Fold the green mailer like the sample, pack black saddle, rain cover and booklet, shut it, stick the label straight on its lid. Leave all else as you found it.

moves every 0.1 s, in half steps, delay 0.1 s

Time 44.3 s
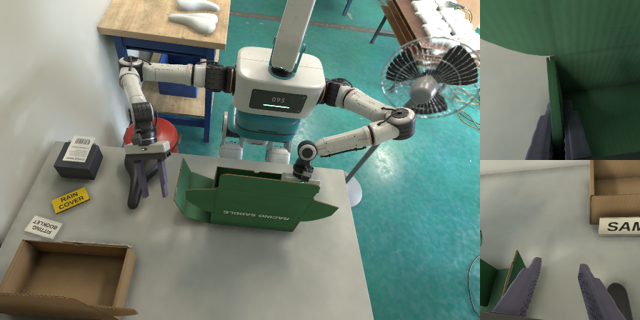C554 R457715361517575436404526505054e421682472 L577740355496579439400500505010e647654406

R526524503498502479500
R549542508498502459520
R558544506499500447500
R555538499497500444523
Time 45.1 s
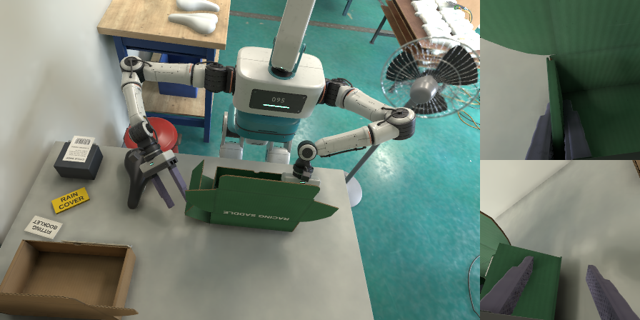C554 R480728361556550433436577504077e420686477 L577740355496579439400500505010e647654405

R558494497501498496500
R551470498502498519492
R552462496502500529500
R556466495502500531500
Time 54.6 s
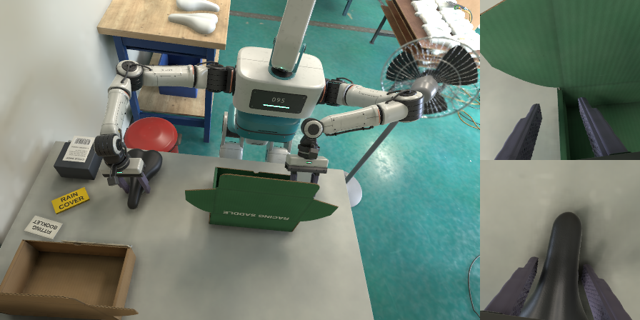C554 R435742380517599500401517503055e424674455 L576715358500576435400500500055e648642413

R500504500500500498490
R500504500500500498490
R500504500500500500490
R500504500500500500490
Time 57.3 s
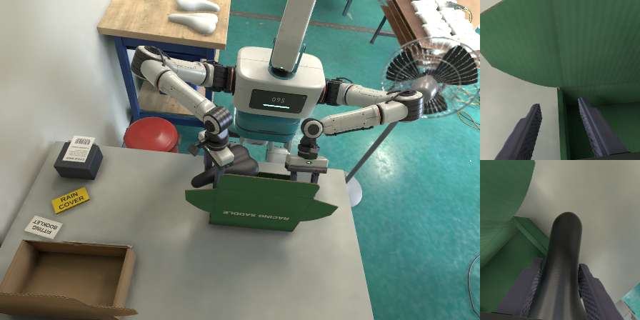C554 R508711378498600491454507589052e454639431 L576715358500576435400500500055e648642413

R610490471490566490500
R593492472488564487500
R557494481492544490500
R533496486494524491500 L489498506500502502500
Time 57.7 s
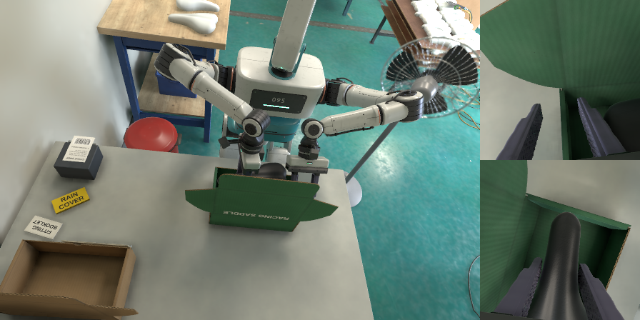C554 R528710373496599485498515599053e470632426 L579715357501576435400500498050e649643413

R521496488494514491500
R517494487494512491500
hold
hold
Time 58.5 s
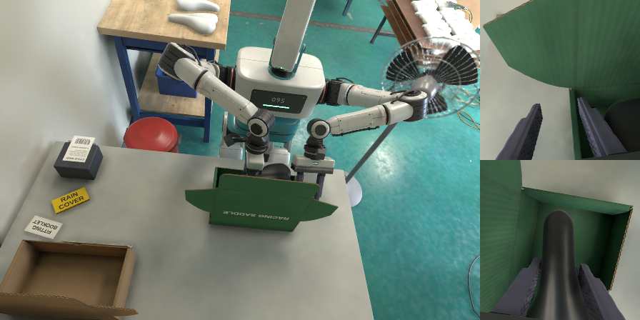C554 R531709372498598483504517598052e471632426 L584714359499576435400499500055e657644418

R501498496500500498490 L566490507
R500498498500500498490 L562492508
R500498500498500498490 L538496506
R500500500498500498490 L512498500
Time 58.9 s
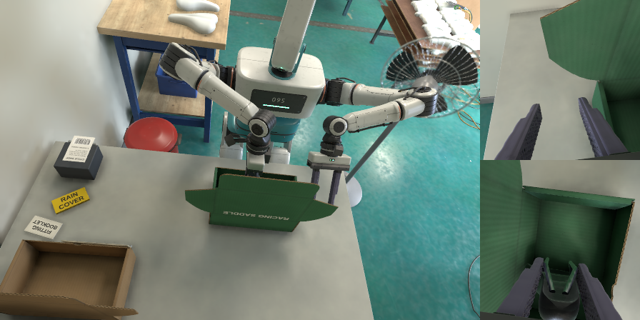C554 R531709372499599483506517598049e471632426 L597712361500576435400499500055e669647426

R500500498500500498490
R500498498500500500500
hold
hold
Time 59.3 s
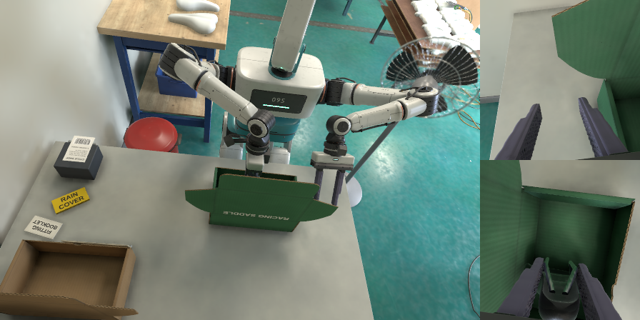C554 R531709372499599483506517598049e471632426 L598712360500576435400500499055e669647426

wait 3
R500498500
hold
hold
R484506501 L482532496509506518496
R469516502502500500500 L465562491518512532500
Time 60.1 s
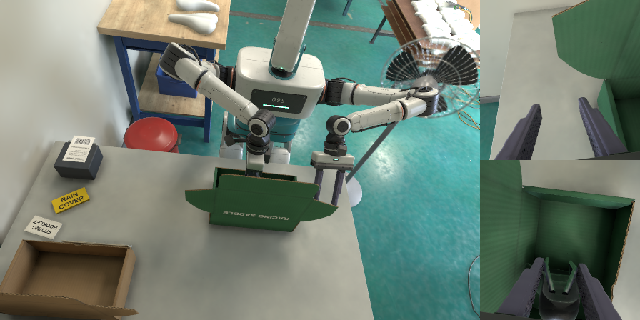C554 R530710372499598483506517598049e469632426 L596715360495577437400494501055e670649425

R463522501504500501500 L465564491515512528500e522542494
R465526503506500501500 L470550496509508518500
R467530503 L473540501
R469532502504500501500 L477532501
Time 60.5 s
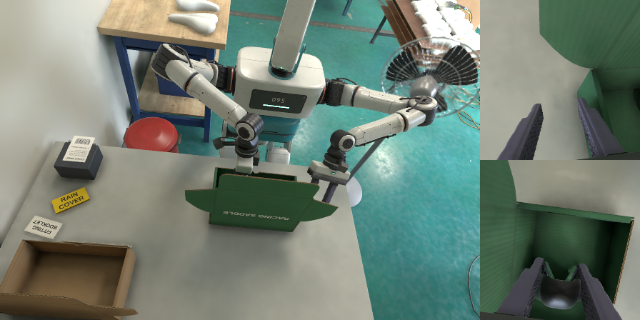C554 R522714372500599485506515599049e463636427 L589727359480580444402479506051e672656422

R471534500504500501500 L485518501
R471536502505500503500 L496506501
R475536501
R480532500502500500500
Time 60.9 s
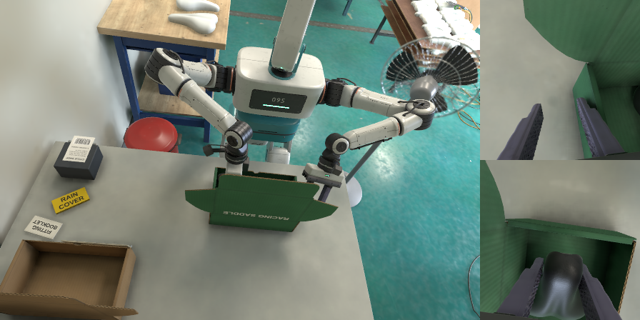C554 R516722372499599489506512599049e459639427 L587729359480580444402480506051e670657421

R486520499
hold
hold
R500498500
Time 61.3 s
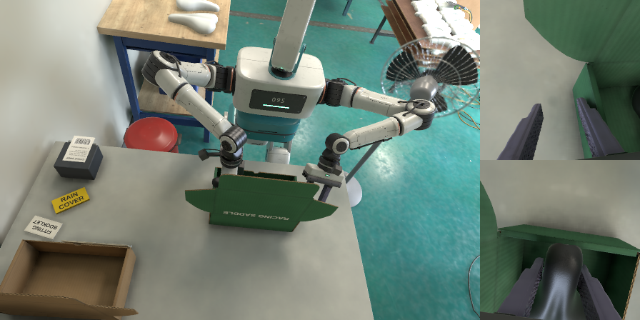C554 R514724372500599489507511599048e458641427 L587729359480580444402480506051e670657421

R500500500500498502500
hold
R510504500
R528512502502500502500
R541520500
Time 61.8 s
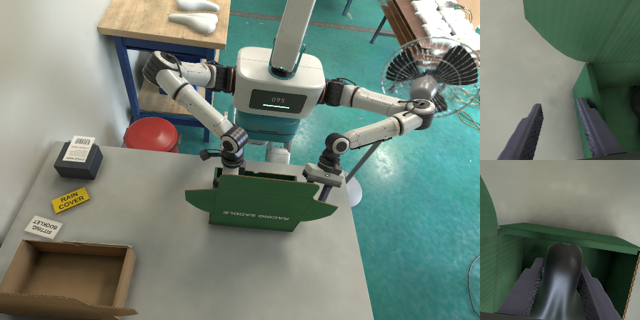C554 R517725372500600490506510599049e460641425 L587729359480580444402480506051e670657421

R545522499
R545520501500500500500
R544520503502500500500e537498481
R540526504502500500500e537500481
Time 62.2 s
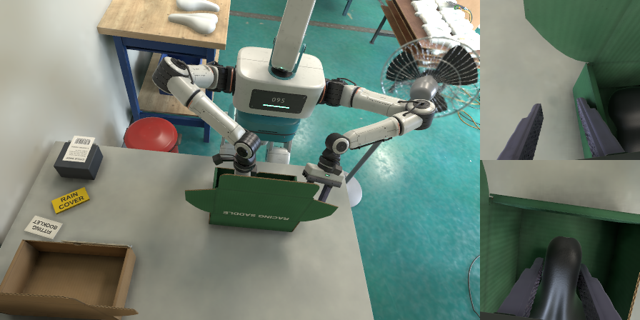C554 R527730372499600491506509599048e468641420 L587729359480580444402480506051e670657421

R530532504502500500500
R516538503504500501500
R504540501
R498538502502500498500
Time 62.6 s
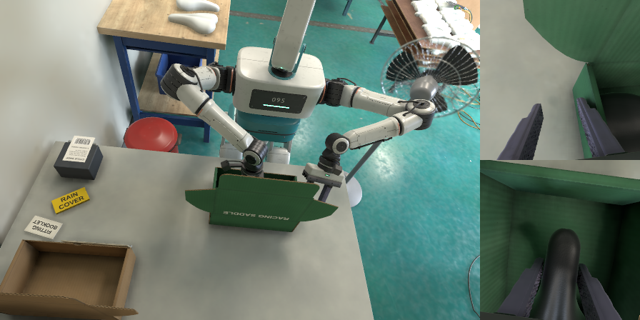C554 R531738373499600494506506600048e473643416 L587729359480580444402480506051e670657421

R498532502502500498500
R498520500502500500500
R500508500
hold
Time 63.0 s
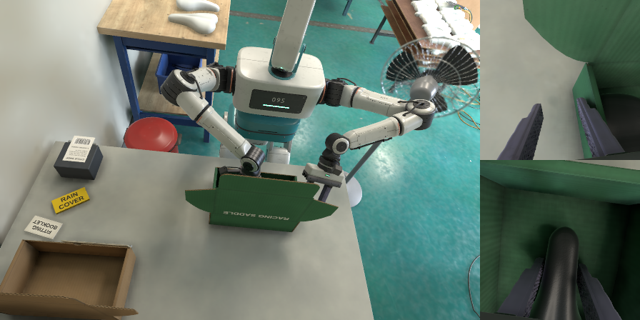C554 R530743373500600496506504600048e473646414 L587729359480580444402480506051e670657421

hold
R492500498
R484500497500504500500
R478500498
R480498498500504500528
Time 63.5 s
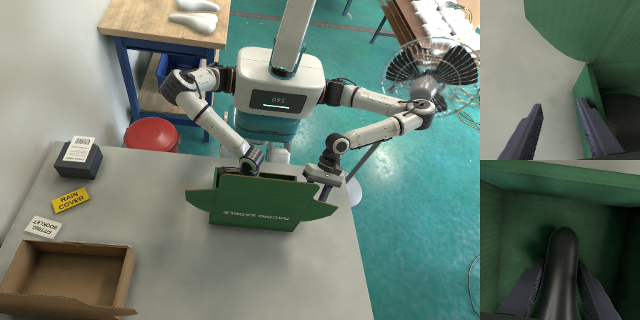C554 R528743373500600496508504600048e471646415 L587729359480580444402480506051e670657421

R488498498
R496498499500502500500
R500500500
hold
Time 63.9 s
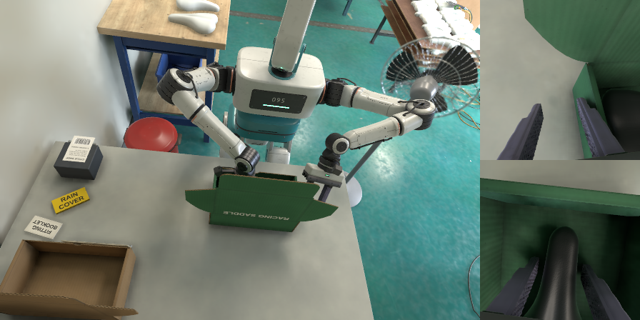C554 R526743373500600496510504599076e469646415 L587729359480580444402480506051e670657421

hold
hold
hold
R500456500 L528500493493490503500
R500412500 L549502488489480504500
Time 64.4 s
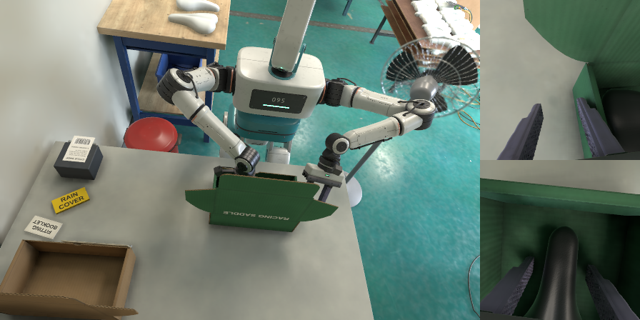C554 R526739373500600496510504599076e469645416 L590729358481579441402479503051e672658422

R502394500 L538500493491486502500
R494402501500498502500
R458424504499488506500
R421448508496480511503
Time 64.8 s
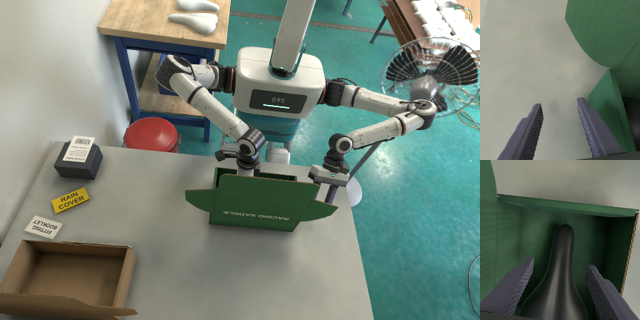C554 R522718373498600495506505600076e466638423 L595729358484576437402478498051e674660424

R391466506495478513500
R375474503497480514504e434502552 L500500500500498500500
R368482498499482514500
R369490494499484514500e431536539
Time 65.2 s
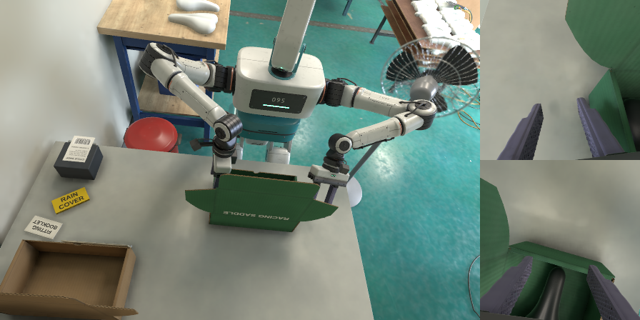C554 R496712374490599491489508599080e451639434 L595729358484576437402478497051e674659423

R368498487499486514500
R366504485499484514504
R367508483497484514500e446550534
R367514483497486514500
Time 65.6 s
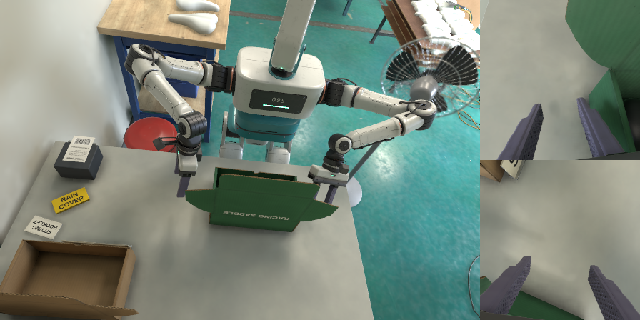C554 R467712371482598488476508597084e438649442 L595729358484576437402478498051e674660423

R367520483497486514500
R369522483499484514503e464548527 L500500500
R369524483497484516500e468548526
R368528485497484516500e474542527
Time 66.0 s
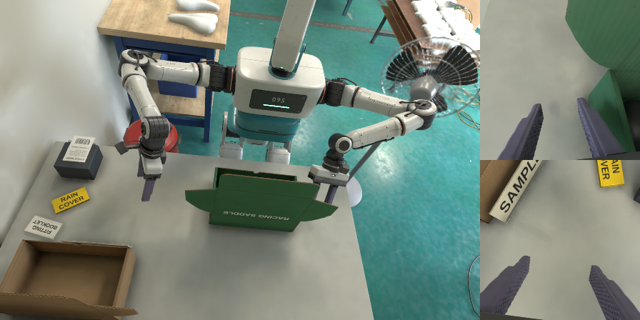C554 R438717368474595484464506593087e430660449 L595729358484576437402478497051e674659423

R369530490497484516500e476546528
R371532492495484515503e478544530
R370532496495484515500
R371534500495482515500
